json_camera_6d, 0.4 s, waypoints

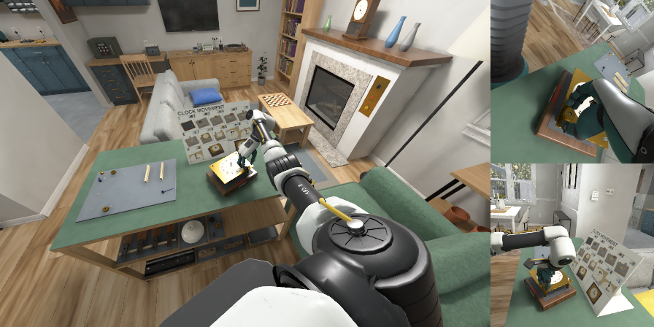R 13 5 825, 0 69 72, -82 42 -40, 30, tips 15 24 125, 24 69 125, 6 69 125, -10 40 66, -22 39 59. Base. Head -35 46. Camera 698, 0 -69 -72
{"arm": {"position": [0.013, 0.005, 0.825], "rotation": [0.576, 0.588, -0.568, -0.817, 0.418, -0.397], "gripper": 0.030, "thumb": [0.015, 0.024, 0.125], "index": [0.024, 0.069, 0.125], "middle": [0.006, 0.069, 0.125], "ring": [-0.010, 0.040, 0.066], "little": [-0.022, 0.039, 0.059]}, "base": [0.000, 0.000, 0.000], "head": [-0.619, 0.800]}

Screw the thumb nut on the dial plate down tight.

{"arm": {"position": [0.013, 0.005, 0.825], "rotation": [0.542, 0.604, -0.585, -0.841, 0.392, -0.374], "gripper": 0.018, "thumb": [0.015, 0.027, 0.124], "index": [0.024, 0.060, 0.126], "middle": [0.006, 0.060, 0.126], "ring": [-0.010, 0.040, 0.066], "little": [-0.021, 0.039, 0.059]}, "base": [0.000, 0.000, 0.000], "head": [-0.618, 0.800]}
